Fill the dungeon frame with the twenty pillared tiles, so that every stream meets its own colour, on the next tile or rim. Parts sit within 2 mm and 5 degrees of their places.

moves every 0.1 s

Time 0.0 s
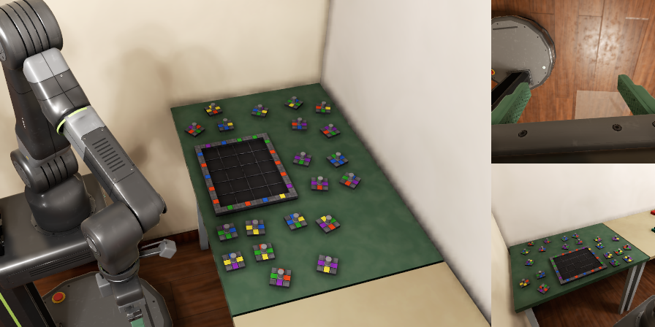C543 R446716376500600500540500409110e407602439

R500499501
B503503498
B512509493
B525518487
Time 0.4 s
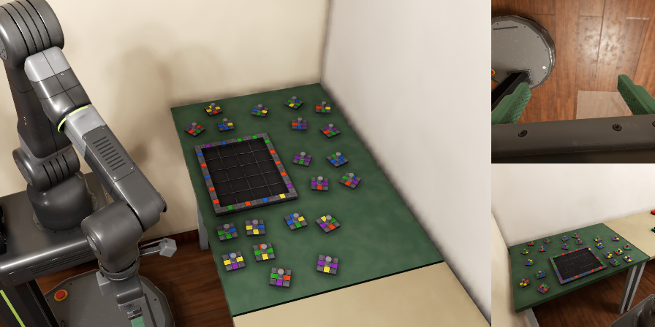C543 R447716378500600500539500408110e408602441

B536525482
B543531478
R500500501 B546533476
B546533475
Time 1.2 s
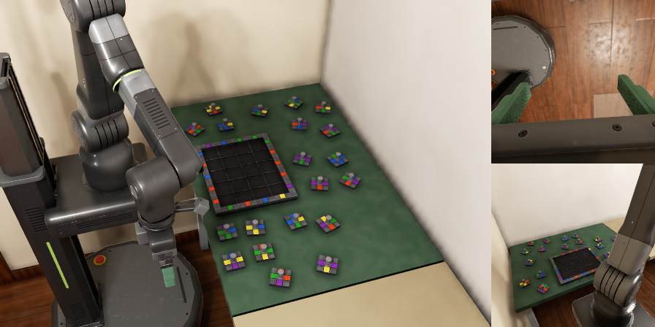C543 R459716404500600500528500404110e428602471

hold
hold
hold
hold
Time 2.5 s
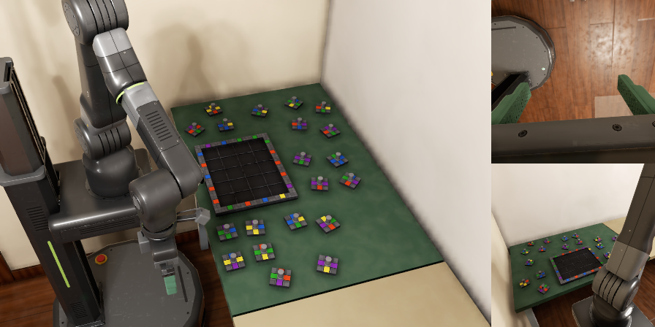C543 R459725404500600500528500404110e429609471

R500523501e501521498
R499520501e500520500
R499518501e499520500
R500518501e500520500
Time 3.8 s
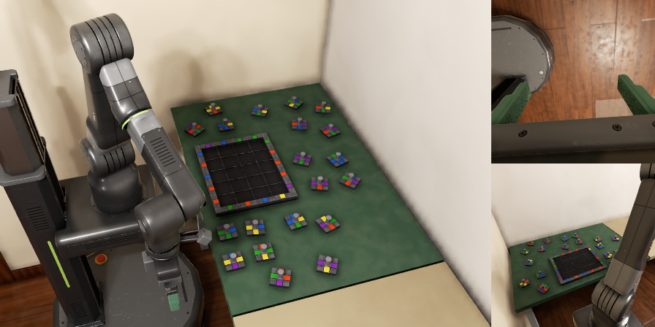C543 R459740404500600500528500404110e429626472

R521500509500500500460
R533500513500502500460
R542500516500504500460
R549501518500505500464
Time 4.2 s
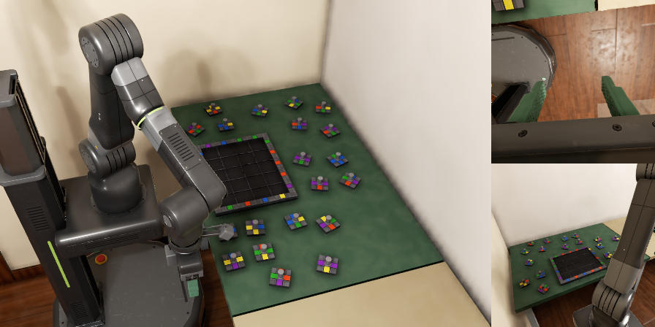C543 R473740409500600500525500403070e434627473

R552502520500506500500
R552502520500507499500
R552502519500507499500
R552503519500507499500
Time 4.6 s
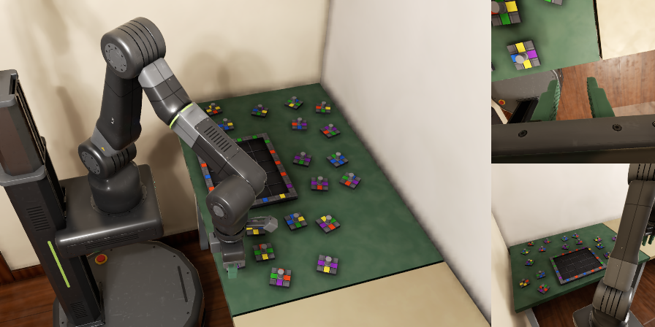C543 R496741417500600500515500401034e445630474

R552504520500507500500
R552504520500507500500
R552505519500507499500
R551507519500507499500
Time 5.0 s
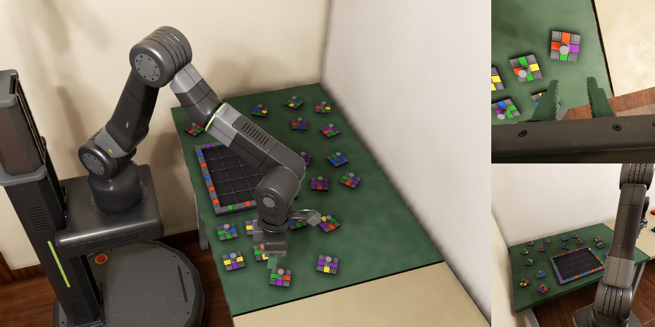C543 R519743425499600500504500400034e459636475

R550508519500507499500
R550510519500507499500
R549513518500507499500
R545518517500506499500
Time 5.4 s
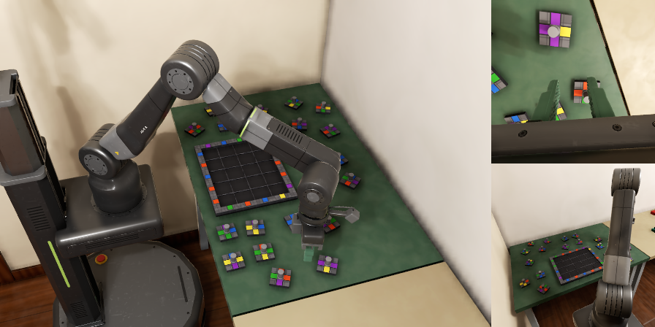C543 R542748433500600500493500400034e473646477

R537521515500505500500
R524521510500504500500
R512518504500502499500
R503510502
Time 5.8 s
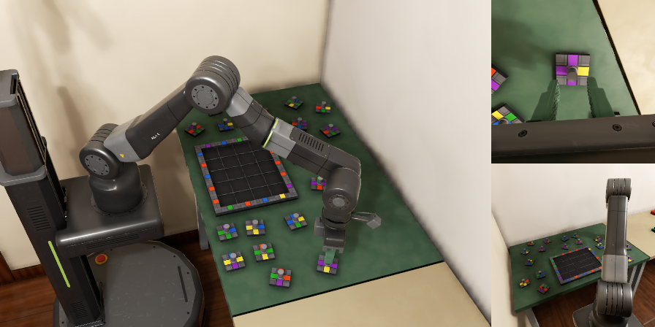C543 R554757437499600500487500401034e483655478

hold
R499499501
hold
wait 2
R498498500
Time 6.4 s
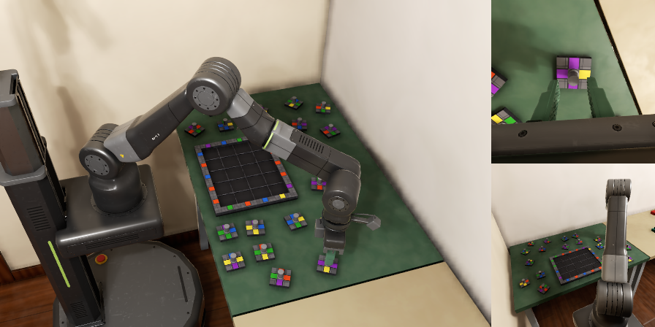C543 R554758437500600500487500401034e483655478

hold
hold
R498499501
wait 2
R500508500500500500494
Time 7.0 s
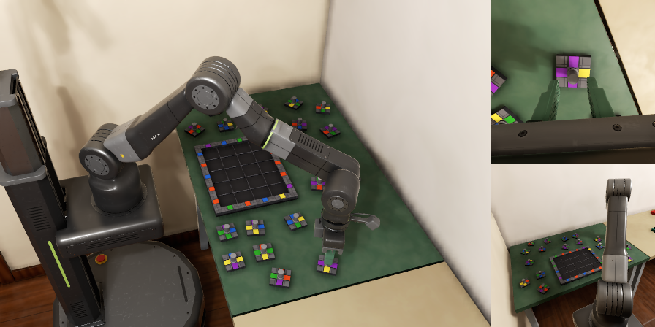C543 R554758437500600500487500401034e483655478

R501517500
R501517500
R500510501
R499504501500500499494
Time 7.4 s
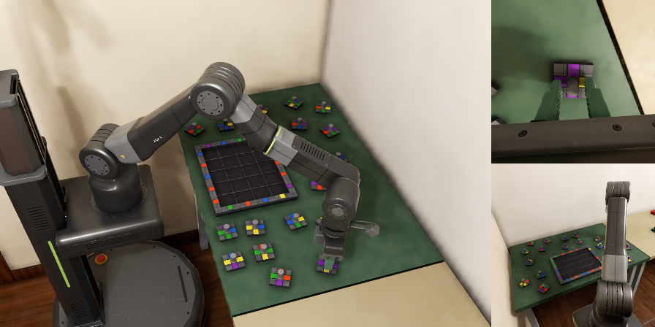C543 R555765437500600500487500401028e486658477

hold
R499499500500500500494
hold
R499499501500500500494
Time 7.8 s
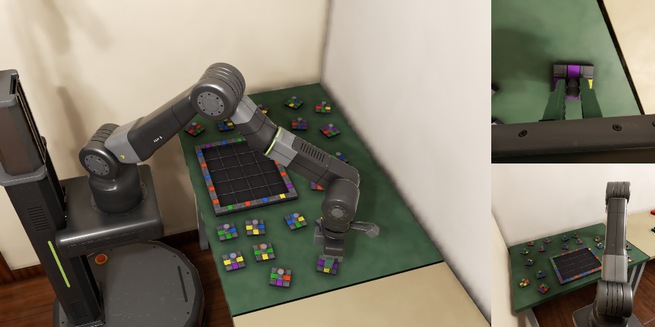C543 R555765437500600500487500401016e486658477

hold
hold
R499497500
R499489500500500500495
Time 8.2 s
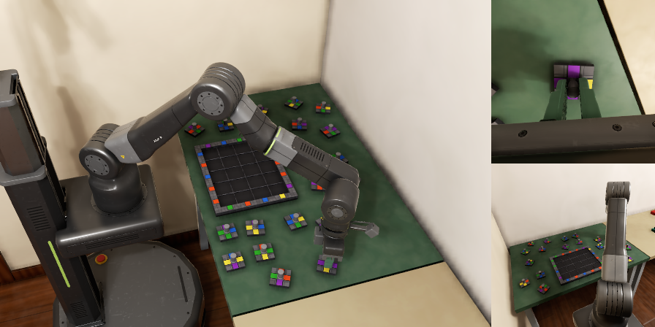C543 R555765437500600500487500401014e486658477

R498478502
R495468510500498500500
R491465519500495501500
R485473532500492502500
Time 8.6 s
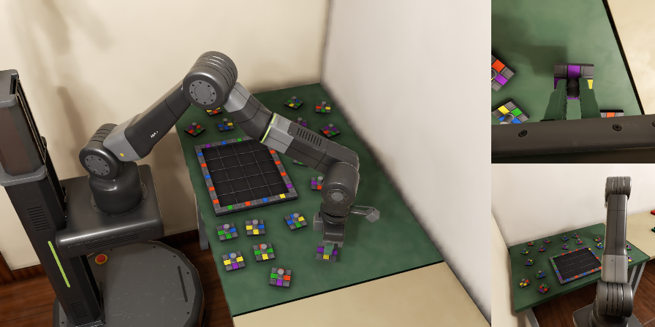C543 R553753441499600500491500400014e480652480

R480486543501490502500
R478494549502489502500
R477498549502489502500
R478499549501489501500
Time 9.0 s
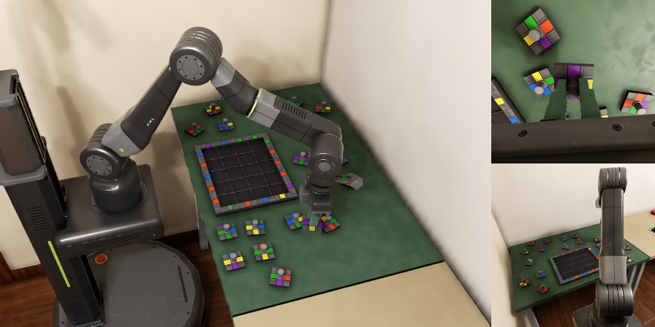C543 R544749461496600502507502400014e473643490

R478499549501489501500
R477499549502489502500
R477499549502489502500
R478499549502489502500
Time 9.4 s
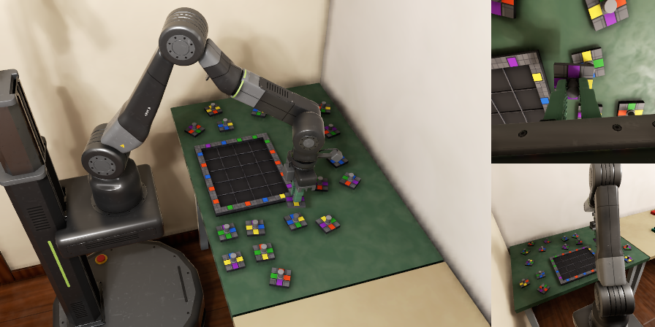C543 R535749483494600503524504403014e466636500

R478501548502490502500
R480508543502491501500
R484516536502492501500
R490520521502495501500
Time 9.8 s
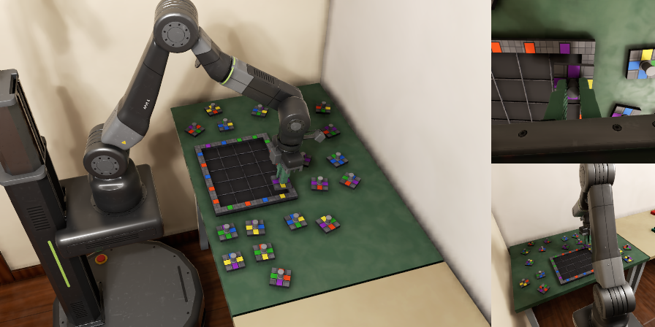C543 R527753502491600504537507407014e462634509

R496519507501497500500
R498511501
R499503500
hold
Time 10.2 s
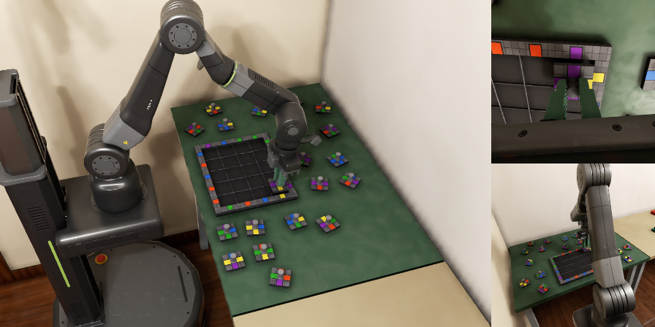C543 R526759503491600505540508409014e465636510

hold
hold
R499505500
R500510500
R500509501
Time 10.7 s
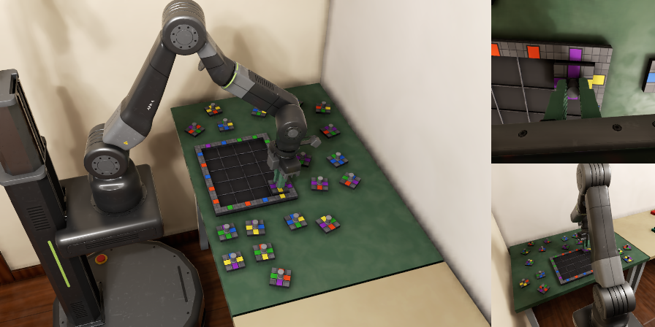C543 R526761503491600505540508408014e466637510

R499504500
R500500499
R502499498500500499500
R501502499498500495500
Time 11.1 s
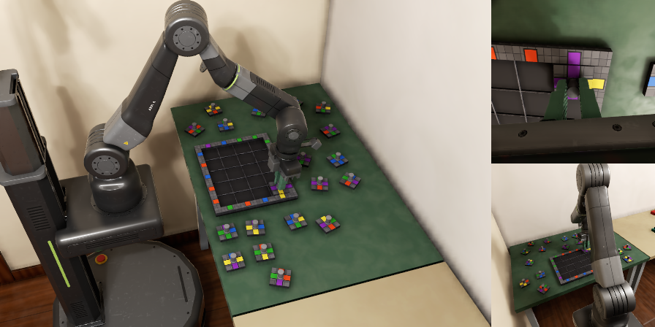C543 R527762503491600505540508409014e467638510

R500504500495500491500
hold
R500501500499500498500
hold
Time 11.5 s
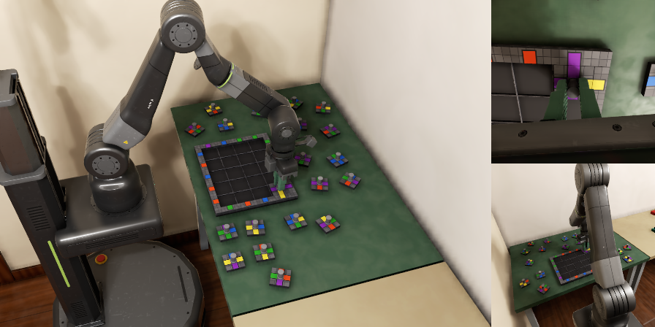C543 R527763503499600500540500408014e465636511

hold
R500500500500500500520
hold
hold
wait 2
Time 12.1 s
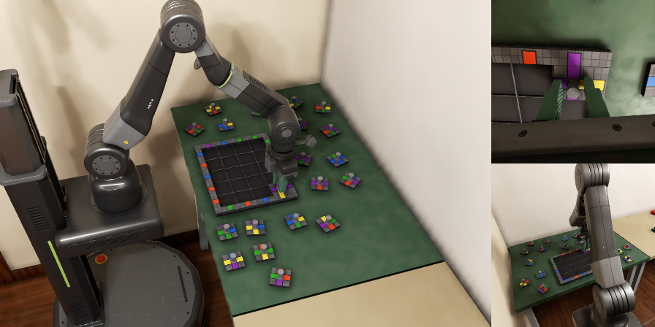C543 R527763503500600500540500408034e465636511

hold
R499497500
R499489499
R501480497
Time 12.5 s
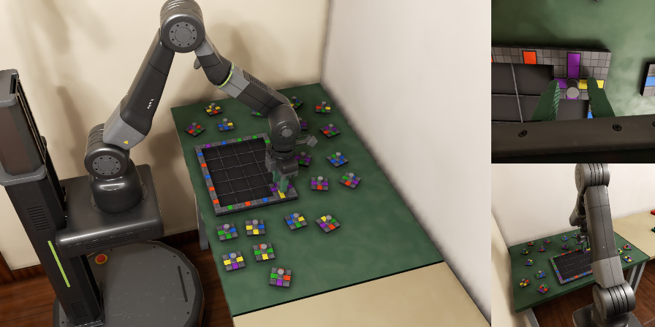C543 R527762503500600500540500408034e464636511

R511477488
R523479477
R532487469500501500500
R536495465
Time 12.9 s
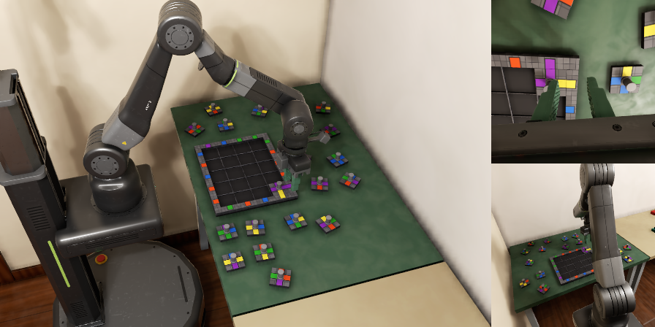C543 R536753494500600500540500408034e465636506

R538500463
R537500463
R535501465499501499500
R531504469
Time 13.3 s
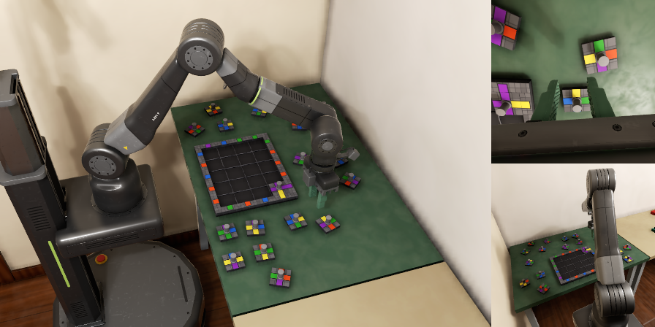C543 R552754478500600500539500408034e477645499

R521509479
R511511489500500500500
R504507496
R501502499
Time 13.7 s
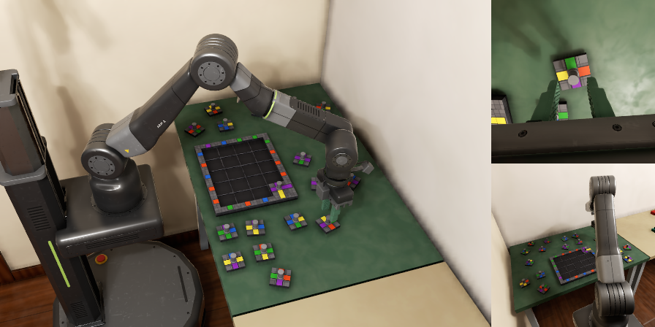C543 R559758471499600500539500408034e483651495

hold
hold
R499508501500500499494
R499517501
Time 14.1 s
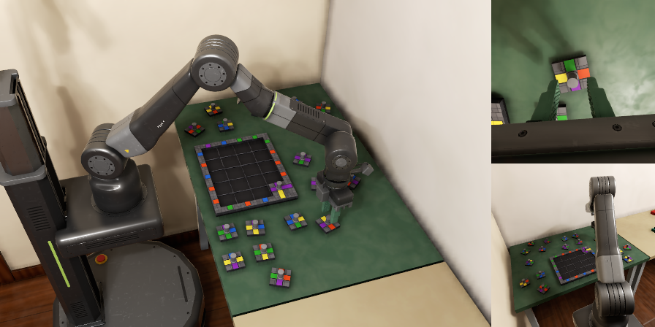C543 R559760471500600500539500408031e484652495

R499517501500500500500
R498512501500500500494
R499505501
R499500501500500500494
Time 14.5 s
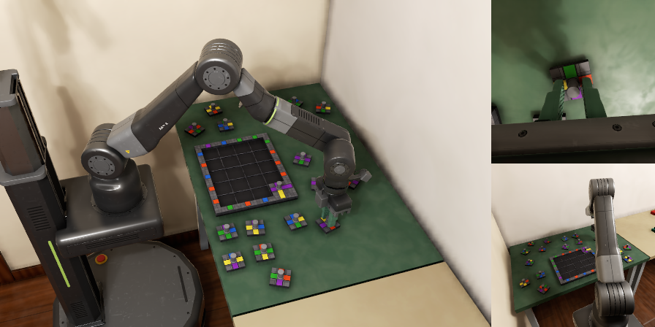C543 R559765472500600500539500408016e486654495

hold
R499499500500500500494
hold
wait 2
R499498501500500500495
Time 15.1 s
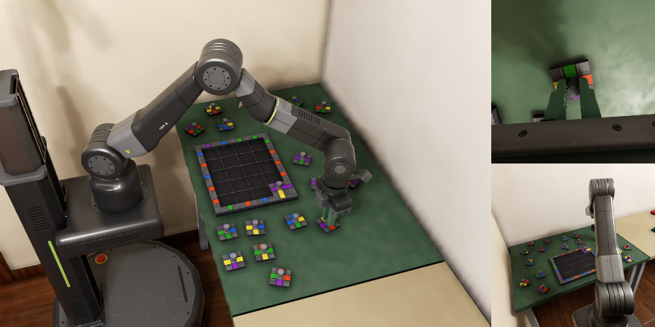C543 R559765472500600500539500408014e486654495

R499489501
R497478501500502500500
R489467503500509499500
R479464506501517499500
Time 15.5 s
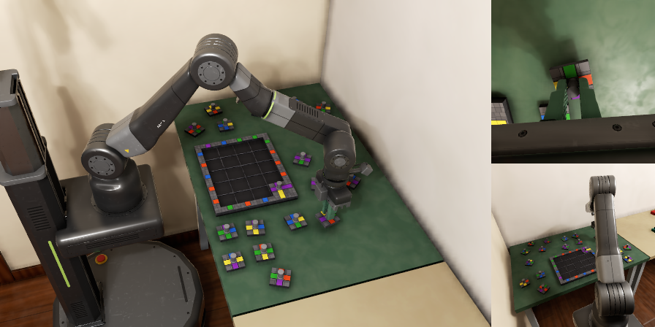C543 R557757472500600500533500406014e481649496

R465473511501527500500
R453486514502534500500
R448494515502536500500
R446498515503537500500
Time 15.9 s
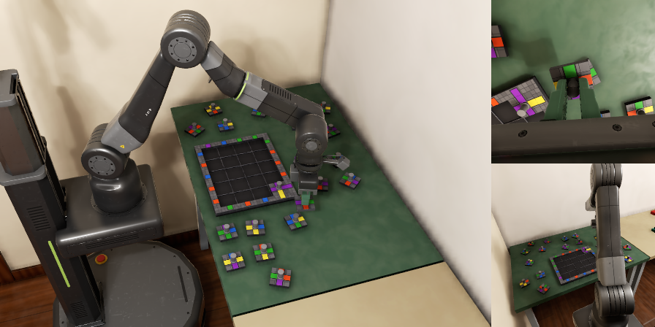C543 R539749478502600502486503401014e466637498

R447500515503537501500
R447499515503537501500
R447499515503537501500
R446499515503537502500
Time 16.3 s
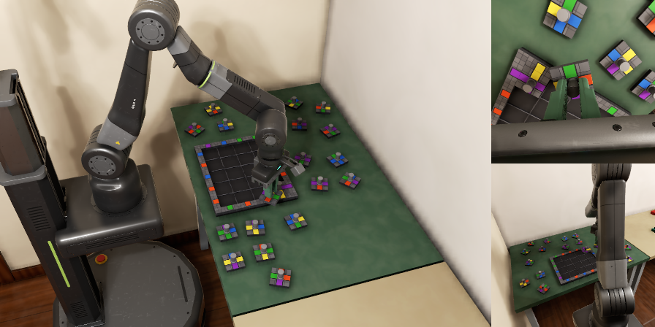C543 R516749484504600505435506424014e449627501

R447499515503537502500
R448501515503536502500
R453509513503532502500
R462516511503527502500
